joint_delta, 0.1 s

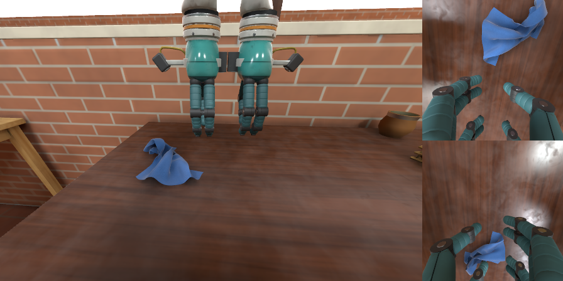R joints 115 42 -108 89 -67 64 60, 489 -76 145, 0 0 -100, -100 -2 0, 37, tips 0 -28 146, 12 26 147, -12 26 147. L joints 96 33 -76 84 91 -87 -109, 483 15 145, 0 0 -100, 100 2 0, 37, tips 0 28 146, 12 -26 147, -12 -26 147. Torso joints 479. Base. Head 0 29. Camera 200 0 260, 88 0 -48, 0 -100 0

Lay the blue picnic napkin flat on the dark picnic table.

R499501500500500500499501t500500500i500500500 L500498500498500500500501t500500500i500499500m500499500 B501512501
